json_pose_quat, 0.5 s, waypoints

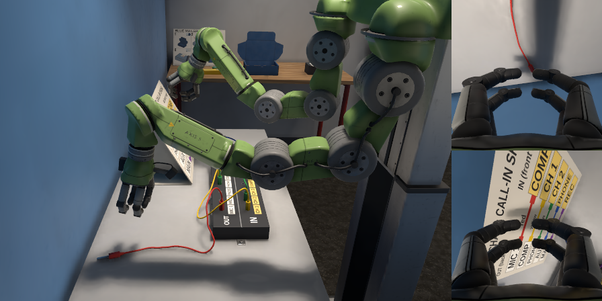R 551 -433 258, 46 -21 -87, -87 -31 -38, 15, tips 18 -16 130, 18 16 131, -18 16 130, -18 -16 131. L 624 131 138, 16 3 -99, 16 99 5, 15, tips 18 16 130, 18 -16 131, -18 -16 130, -18 16 130. Base. Camera 452 921 678, -6 -90 -43, -100 5 3
{"right": {"position": [0.551, -0.433, 0.258], "rotation": [0.056, -0.770, 0.583, -0.254], "gripper": 0.015, "thumb": [0.018, -0.016, 0.130], "index": [0.018, 0.016, 0.131], "middle": [-0.018, 0.016, 0.130], "ring": [-0.018, -0.016, 0.131]}, "left": {"position": [0.624, 0.131, 0.138], "rotation": [0.077, 0.083, 0.993, 0.021], "gripper": 0.015, "thumb": [0.018, 0.016, 0.130], "index": [0.018, -0.016, 0.131], "middle": [-0.018, -0.016, 0.130], "ring": [-0.018, 0.016, 0.130]}, "base": [0.000, 0.000, 0.000]}

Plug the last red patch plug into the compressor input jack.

{"right": {"position": [0.551, -0.432, 0.259], "index": [0.018, 0.015, 0.130], "middle": [-0.018, 0.016, 0.131]}, "left": {"position": [0.647, 0.136, 0.036], "rotation": [-0.002, -0.166, 0.986, 0.001], "thumb": [0.018, 0.016, 0.131], "index": [0.018, -0.016, 0.130]}}
